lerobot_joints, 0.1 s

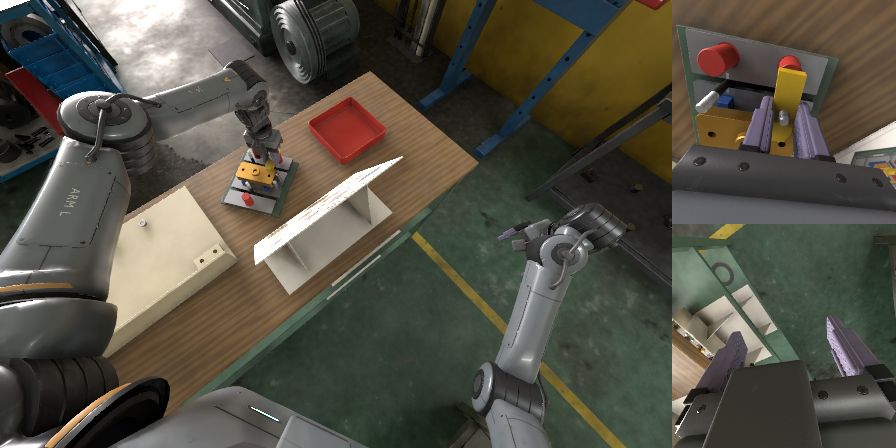R joints 25 12 -1 87 28 -115 17, 542 -360 126, 0 0 -100, -74 -67 0, 94. L joints 85 35 -115 52 -65 13 -62, 598 398 83, 0 0 -100, 12 -99 0, 26. Torso joints 570. Base. Camera 212 21 777, 34 13 -93, 37 -93 0
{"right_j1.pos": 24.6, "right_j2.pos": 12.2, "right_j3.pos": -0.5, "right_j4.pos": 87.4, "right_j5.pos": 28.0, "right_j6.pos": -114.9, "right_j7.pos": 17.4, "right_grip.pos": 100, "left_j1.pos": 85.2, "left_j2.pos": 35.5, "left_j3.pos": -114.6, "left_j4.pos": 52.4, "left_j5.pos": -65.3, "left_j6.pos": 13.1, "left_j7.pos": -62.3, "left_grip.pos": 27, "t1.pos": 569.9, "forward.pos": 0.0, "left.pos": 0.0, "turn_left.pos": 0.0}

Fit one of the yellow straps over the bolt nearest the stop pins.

{"right_j1.pos": 24.6, "right_j2.pos": 12.2, "right_j3.pos": -0.5, "right_j4.pos": 87.4, "right_j5.pos": 28.0, "right_j6.pos": -114.9, "right_j7.pos": 17.4, "right_grip.pos": 100, "left_j1.pos": 85.0, "left_j2.pos": 35.3, "left_j3.pos": -114.6, "left_j4.pos": 52.2, "left_j5.pos": -65.1, "left_j6.pos": 13.1, "left_j7.pos": -62.3, "left_grip.pos": 40, "t1.pos": 569.7, "forward.pos": 0.0, "left.pos": 0.0, "turn_left.pos": 0.0}
